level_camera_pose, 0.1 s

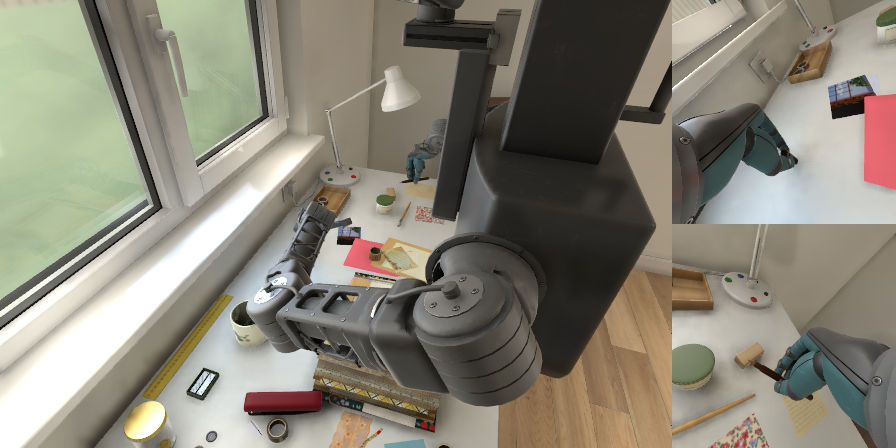R 275 672 1212, 0 100 -8, -32 8 95, 5, tips 15 36 124, 24 55 126, 6 56 125, -10 43 56. L -79 725 879, 0 100 5, 40 5 -91, 0, tips 16 -36 125, 16 -57 125, 7 -45 62, -10 -43 55. Base. Camera 1503, -1 58 81, 100 1 0
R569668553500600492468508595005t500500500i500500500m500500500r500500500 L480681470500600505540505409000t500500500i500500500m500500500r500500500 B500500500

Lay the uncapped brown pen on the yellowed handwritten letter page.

R578670563499600498476502597000t500514495i498493498m500493496 L480681470500600506540505409000t501487496i502514494
